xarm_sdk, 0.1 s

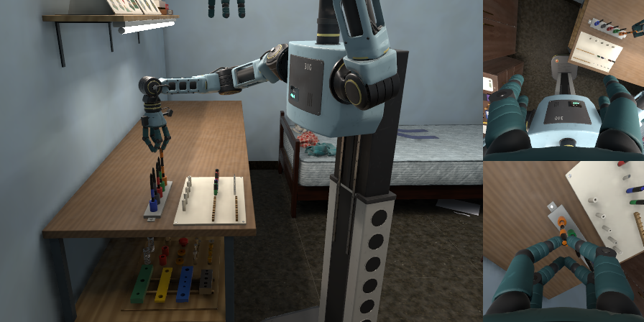R 488 -408 161, -3 4 -100, -60 80 5, 4, tips 18 -9 130, 19 12 130, -19 7 130, -19 -4 130. L 347 18 620, 0 0 -100, 0 -100 0, 112, tips 19 66 131, 19 -66 131, -19 -66 131, -19 66 131. Base. Camera 635 983 614, -30 -89 -35, -95 32 0
right.set_servo_cartesian([487.8, -407.9, 160.9, 177.3, 0.1, -143.1])
right.set_gripper_position(30)
right.move_thumb(18.1, -8.6, 130.3)
right.move_index(18.6, 11.6, 130.5)
right.move_middle(-18.6, 6.6, 130.2)
right.move_ring(-18.6, -3.5, 130.2)
left.set_servo_cartesian([347.2, 17.7, 620.0, -179.9, 0.1, 0.0])
left.set_gripper_position(850)
left.move_thumb(18.6, 66.1, 131.0)
left.move_index(18.6, -66.1, 131.0)
left.move_middle(-18.6, -66.1, 131.0)
left.move_ring(-18.6, 66.1, 131.0)
base.move(0.0, 0.0, 0.0)

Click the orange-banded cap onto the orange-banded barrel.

right.set_servo_cartesian([488.4, -407.6, 146.9, 177.4, 0.2, -143.1])
right.set_gripper_position(0)
right.move_thumb(18.2, 6.7, 122.8)
right.move_index(18.6, -14.5, 116.1)
right.move_middle(-18.6, -16.7, 116.5)
right.move_ring(-18.6, 19.6, 115.4)
left.set_servo_cartesian([348.1, 17.1, 619.7, -179.9, 0.2, 0.0])
